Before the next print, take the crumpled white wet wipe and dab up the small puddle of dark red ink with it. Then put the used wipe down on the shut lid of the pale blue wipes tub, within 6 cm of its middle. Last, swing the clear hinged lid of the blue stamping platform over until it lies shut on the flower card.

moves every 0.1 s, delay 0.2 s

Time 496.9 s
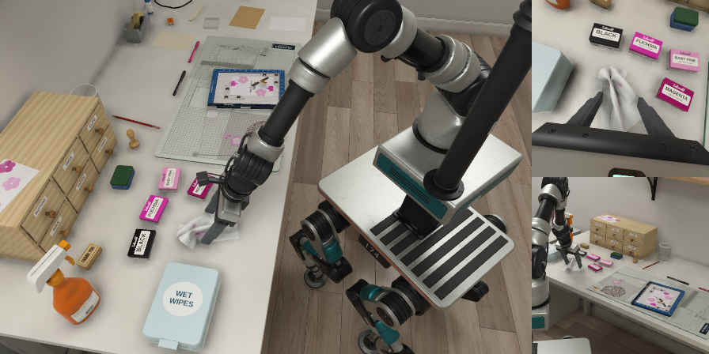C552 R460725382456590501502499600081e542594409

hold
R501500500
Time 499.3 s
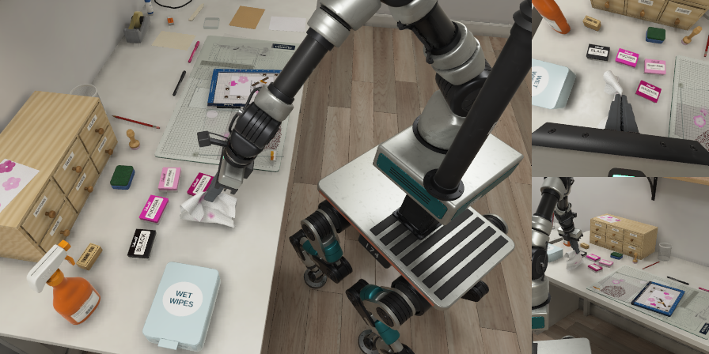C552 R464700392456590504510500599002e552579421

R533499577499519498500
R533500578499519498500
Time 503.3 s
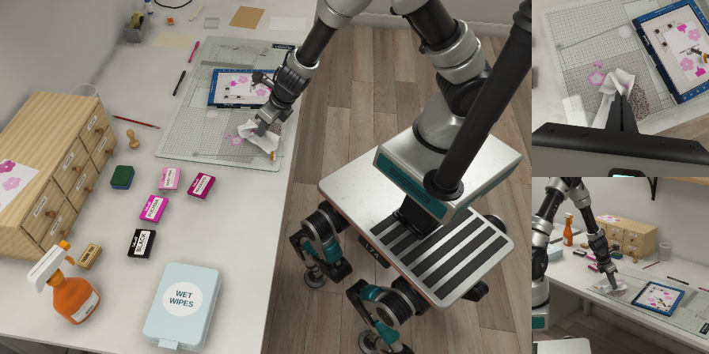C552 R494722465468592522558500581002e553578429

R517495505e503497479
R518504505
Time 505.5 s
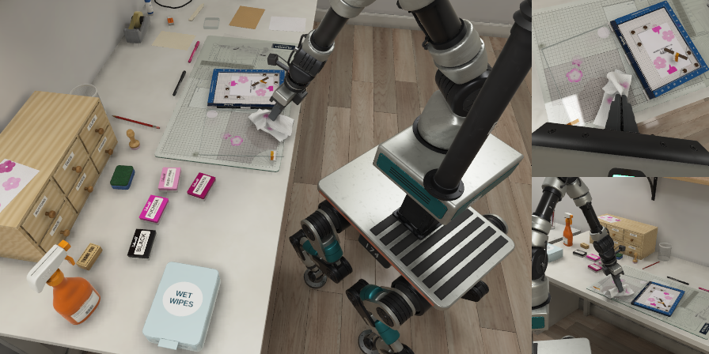C552 R504715476468592523558500581002e556575427

R497470492
R493468481
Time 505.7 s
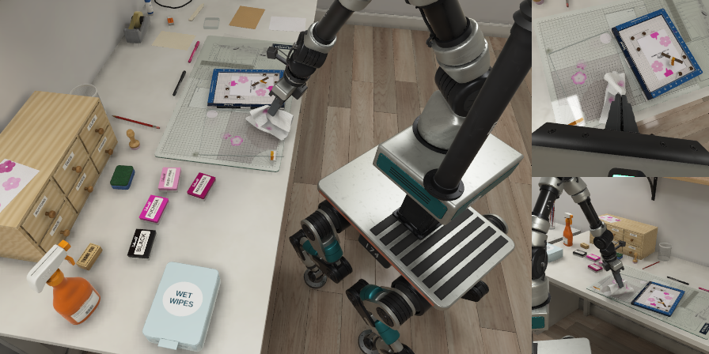C552 R503710476468592523558500582002e561572426

R489466468
R486468461
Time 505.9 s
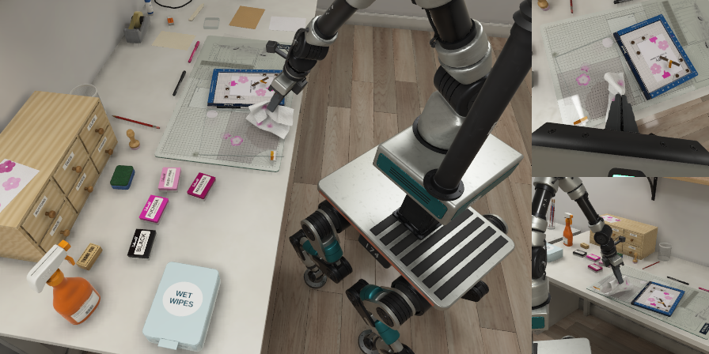C552 R503706475468592523558500581002e563570421

R487475462
R490485473
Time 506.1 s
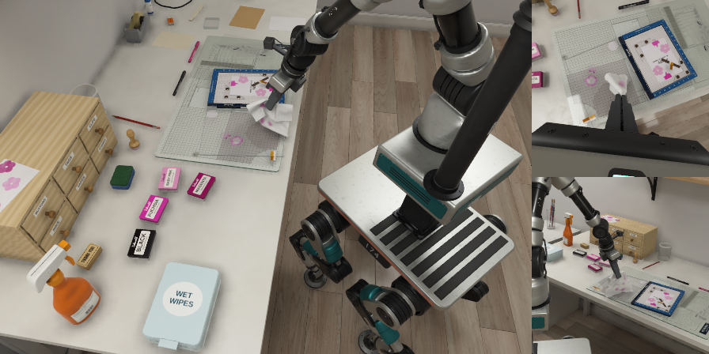C552 R501699469468592523558500582002e566570413

R494493485
hold
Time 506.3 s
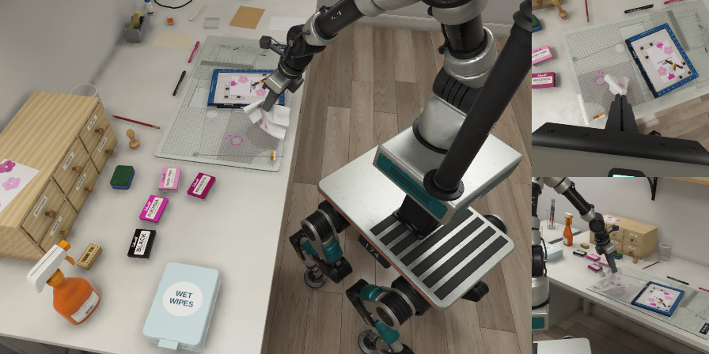C552 R499695463468592523558500581002e569570405

hold
hold
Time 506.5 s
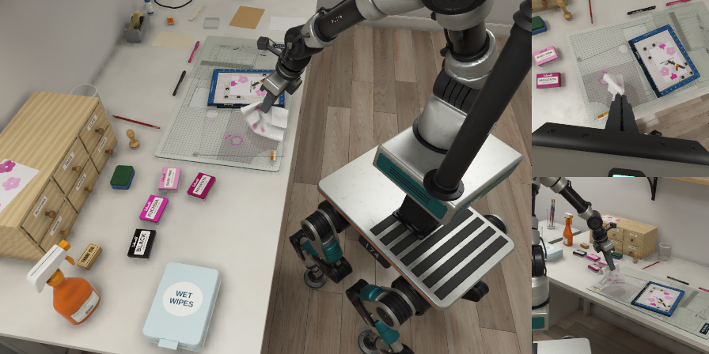C552 R498694461469592523558499581002e571570401

R500500500
hold
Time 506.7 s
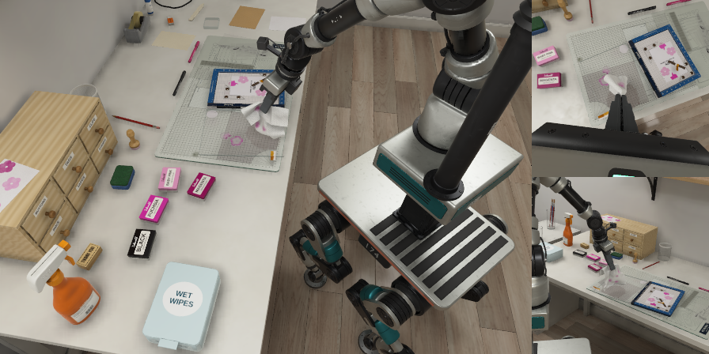C552 R498694461468592523558500581002e571570401

hold
hold
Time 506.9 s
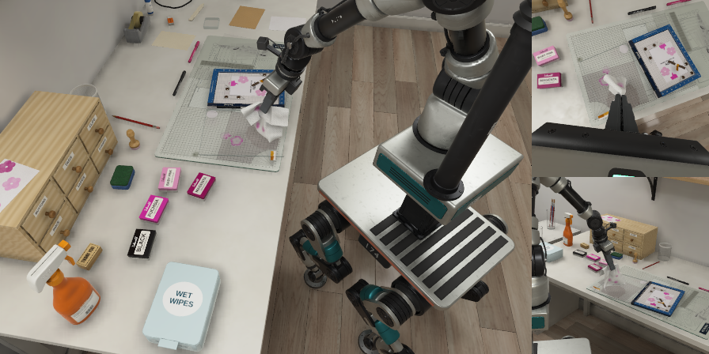C552 R498694461468592523558500581002e571570401

hold
hold
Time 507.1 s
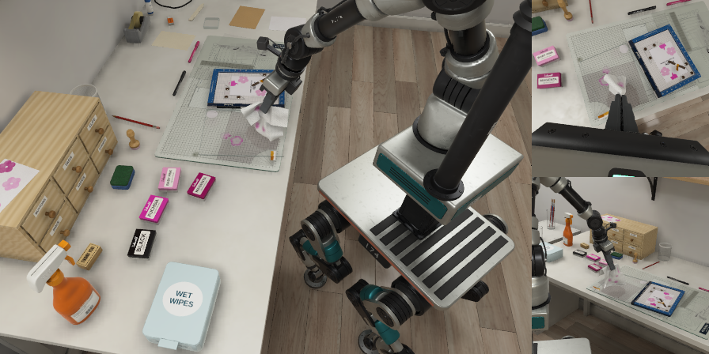C552 R498694461468592523558500581002e571570401

hold
hold
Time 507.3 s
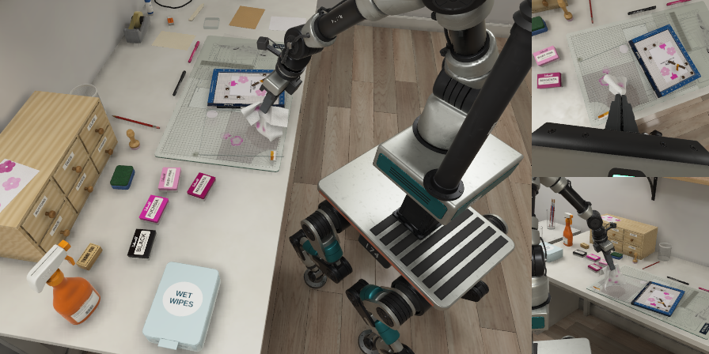C552 R498694461468592523558500581002e571570401

hold
hold
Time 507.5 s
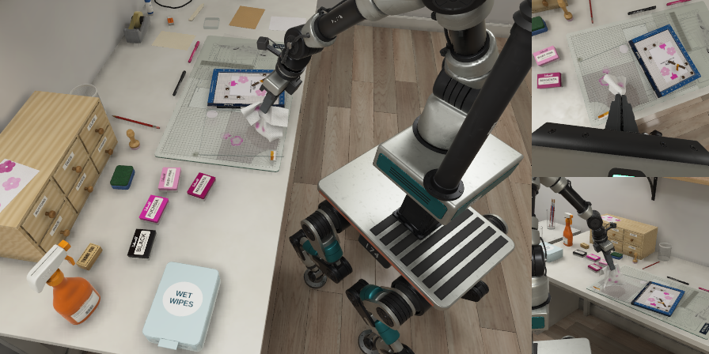C552 R498694461468592523558500581002e571570401

hold
R507505510
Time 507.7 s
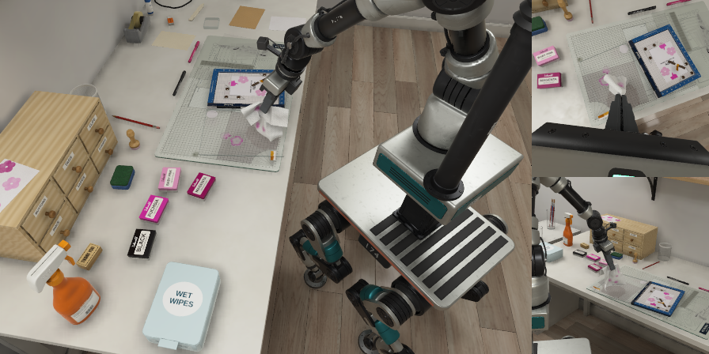C552 R498694461468592523558500581002e571570401

R515512522
R525522537e492492544
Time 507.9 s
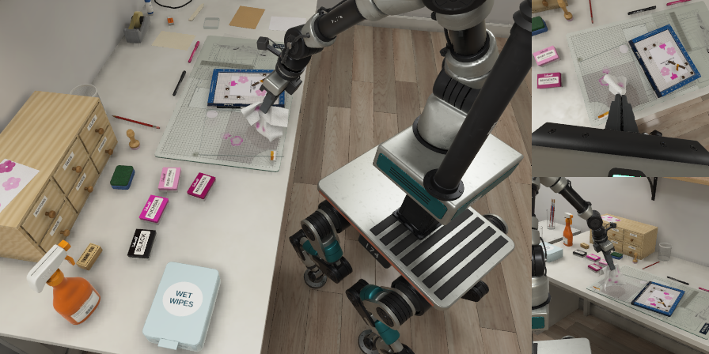C552 R498694461468592523558500581002e571570401

R530529543e488494553
R525535536e483500550
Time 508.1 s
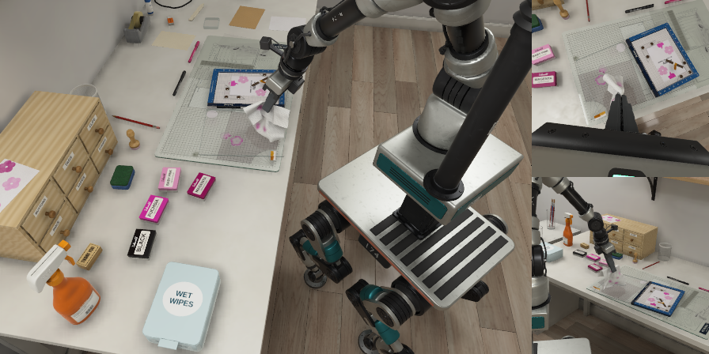C552 R500696465468592523558500581002e570570404

R517538524e479507543
R509538512e477512533
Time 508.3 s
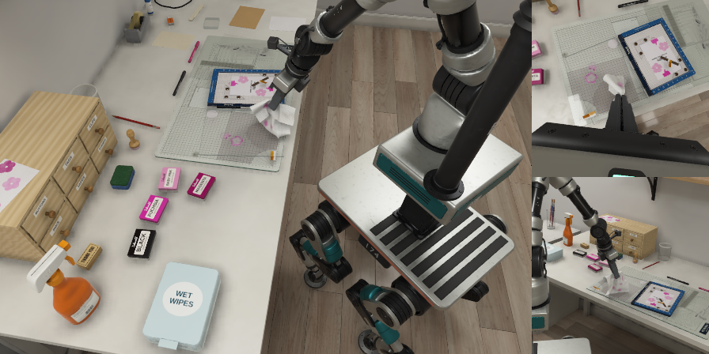C552 R504699470468592523558500581002e568569412

R506535505e475516517
R503529502e475518501
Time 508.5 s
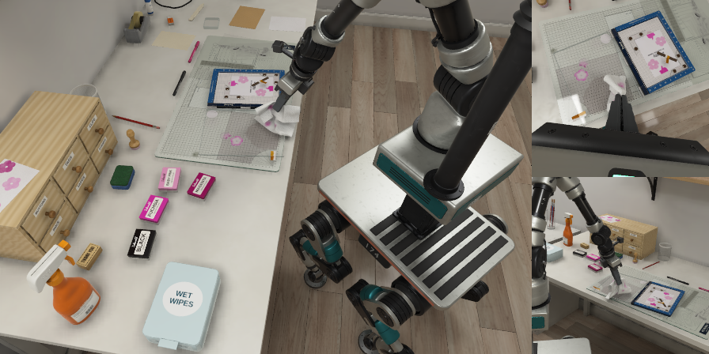C552 R508707475468592523558500581002e565569420

R501525500
R499522500
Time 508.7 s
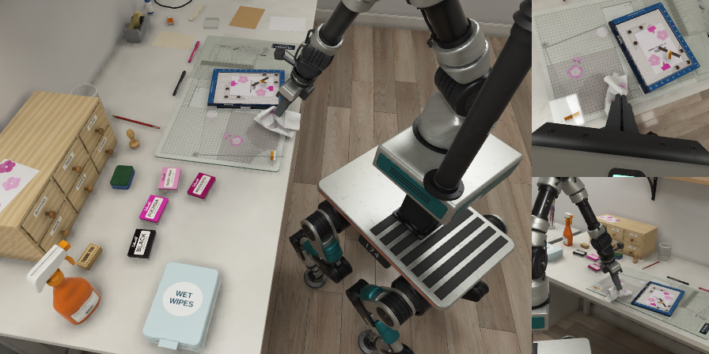C552 R509713476469592523558500581002e561572424

R499520500
R499517501
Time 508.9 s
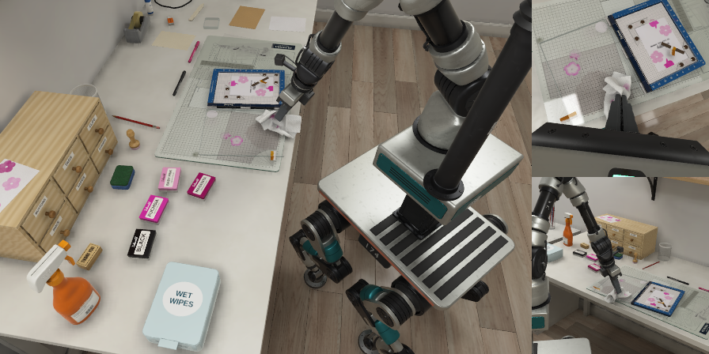C552 R509717476469592523558500581002e557575423

R500511501
hold
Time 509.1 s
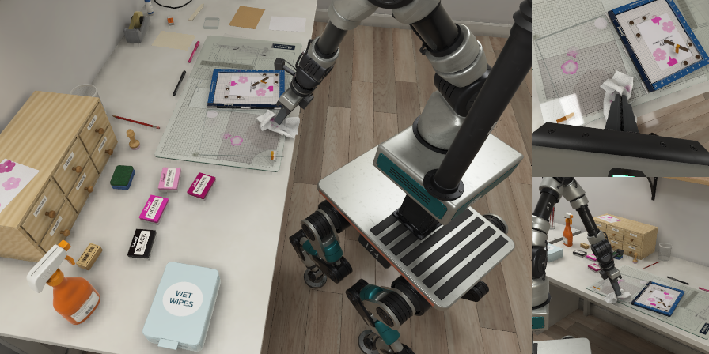C552 R509720476468592523558500581002e553578420

hold
hold
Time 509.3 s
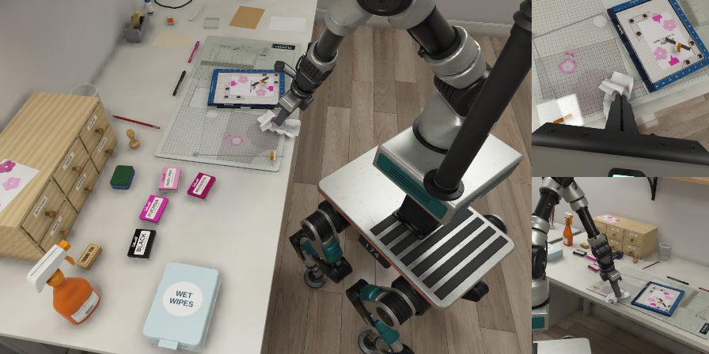C552 R509722476468592523558500581002e550581419

hold
Re500498508
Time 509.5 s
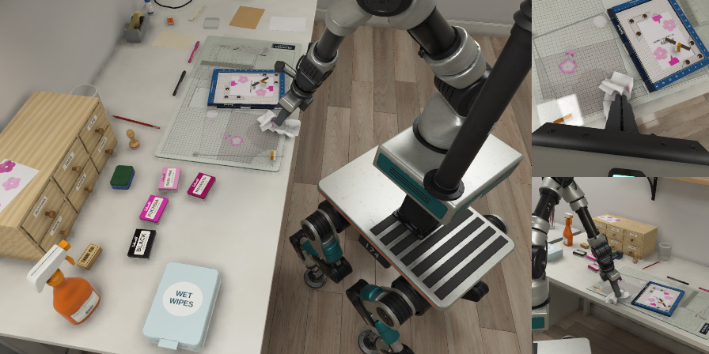C552 R509722476468592523558500581002e550581418

Re504494519
Re506491526
